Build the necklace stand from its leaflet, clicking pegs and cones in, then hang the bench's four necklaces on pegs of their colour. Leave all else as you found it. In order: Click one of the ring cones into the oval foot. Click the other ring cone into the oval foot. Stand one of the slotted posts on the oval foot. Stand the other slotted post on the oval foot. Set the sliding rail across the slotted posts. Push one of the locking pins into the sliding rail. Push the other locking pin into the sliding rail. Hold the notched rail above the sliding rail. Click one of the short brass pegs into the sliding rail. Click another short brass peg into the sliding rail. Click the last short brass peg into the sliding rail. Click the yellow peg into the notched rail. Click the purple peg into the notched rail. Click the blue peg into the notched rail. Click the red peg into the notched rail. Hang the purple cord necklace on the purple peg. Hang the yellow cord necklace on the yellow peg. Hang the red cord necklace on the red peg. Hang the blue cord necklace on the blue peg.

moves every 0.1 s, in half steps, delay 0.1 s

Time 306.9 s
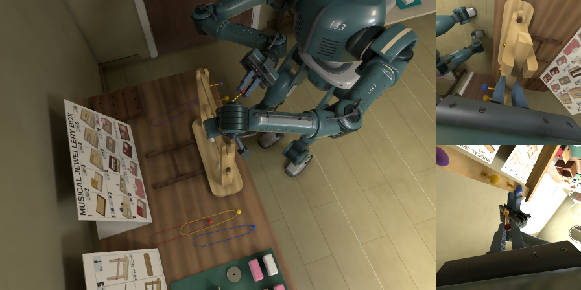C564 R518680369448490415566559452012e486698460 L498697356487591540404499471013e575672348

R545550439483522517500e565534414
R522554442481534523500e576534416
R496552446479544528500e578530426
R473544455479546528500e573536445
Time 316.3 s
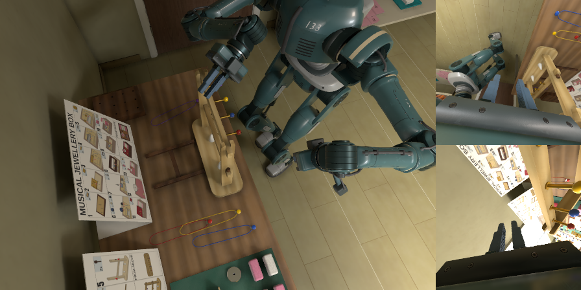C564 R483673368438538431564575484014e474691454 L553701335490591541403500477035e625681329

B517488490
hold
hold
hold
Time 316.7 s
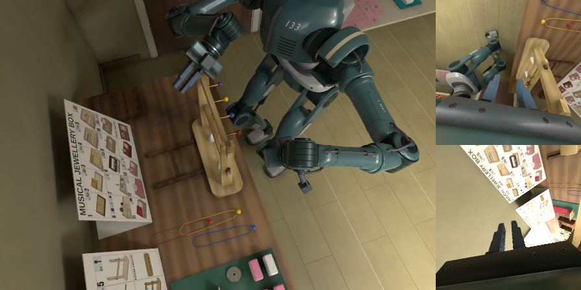C564 R469673372436538433563575482014e463691458 L537701336492591541402501480035e610681328

hold
hold
hold
hold
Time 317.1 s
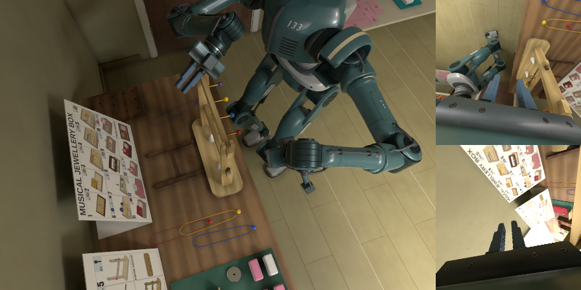C564 R470673372436538433563575482014e464691457 L539701336492591541402500480035e611681328

R476516499514498499500 L488506503506500504500
R450532498533494496500 L480510504512500508500
R426546497546492492500 L492504501503500501500
R418558498555488491500 L511492496491500495500
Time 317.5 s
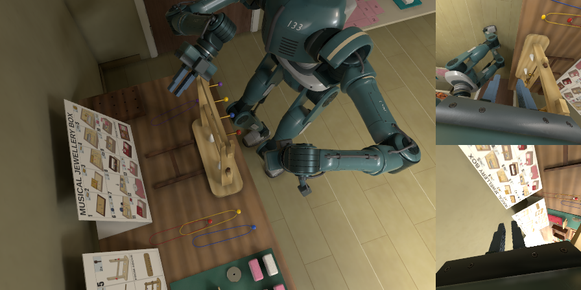C564 R463678371438549439565576496014e463690459 L536702337489589545402498480035e611681328

R419568502556482484500 L514490497491500495500
R429578505555476476500
R443588508550470467500
R455594511544468463500
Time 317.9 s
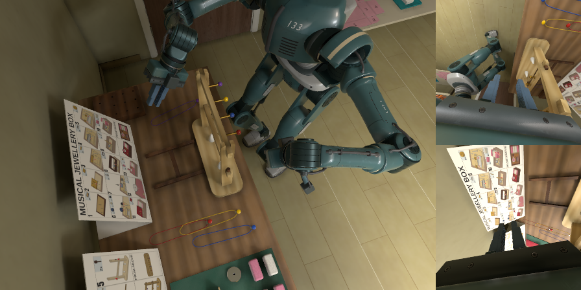C564 R445696372460582460573555540014e462687460 L538701336492591541402500480035e611681328

R470602523533468463500
R480604531525472466500
R481602544520482475500
R479596551517492483500
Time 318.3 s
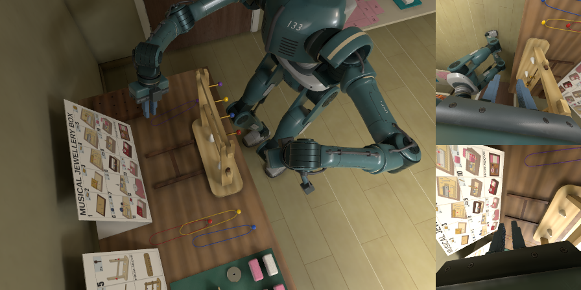C564 R439719379488596474573526564014e462693461 L538701336492591541402500480035e611681328

R478594558517502489500
R472590560518508491500
R469588562519514493500
R466588561519518493500
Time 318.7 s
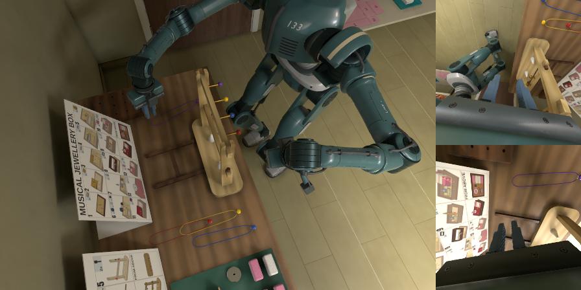C564 R434736390495599486576513564014e461700466 L538701336492591541402500480035e611681328

R465582557518520491500
R465576548516522492500
R477564529511516496500
R489550511
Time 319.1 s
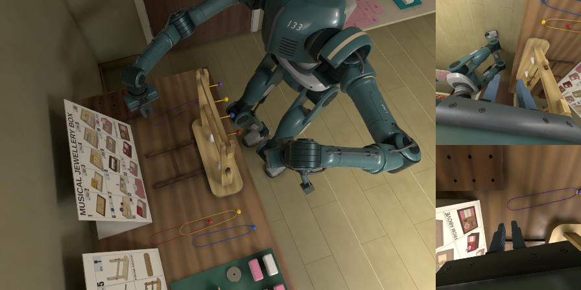C564 R427754401500600499585501552014e461705469 L538701336492591541402500480035e611681328

R497528503
hold
hold
hold
hold
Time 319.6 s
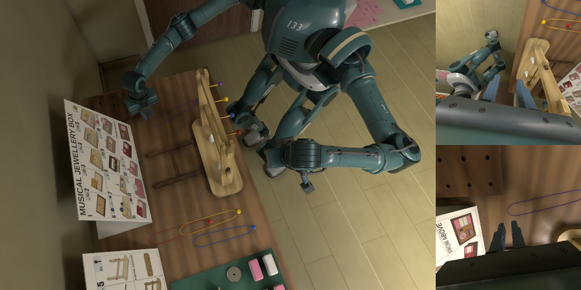C564 R426759402500600500586500551014e462707469 L538701336492591541402500480035e611681328

hold
R500498500
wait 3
R502508499500486500500
R502518499500472500500
R503522501500466500500
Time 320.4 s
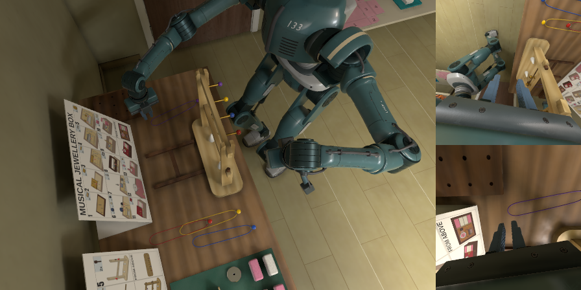C564 R426759402500600500584500555014e462707469 L538701336492591541402500480035e611681328

R503522501500466500500
R503522501500466500500
R503522501500466500500
R503520501500466500500
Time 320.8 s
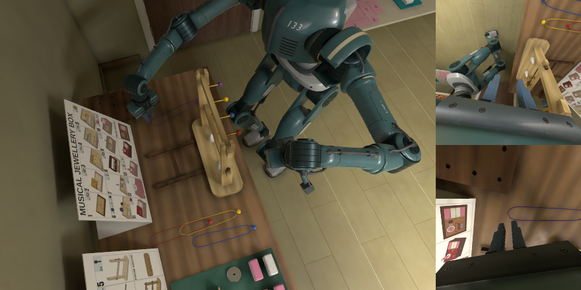C564 R427765402500600500565500576014e463709469 L538701336492591541402500480035e611681328

R503520501500468500500
R501522502500468500500
R500522500500470500500
R500526500500482500500
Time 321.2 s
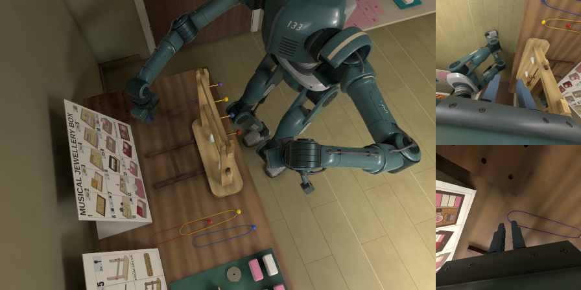C564 R427770403500600500544500590014e463711468 L538701336492591541402500480035e611681328

R500530500500494500500
R500532500
R502530499
R500518500
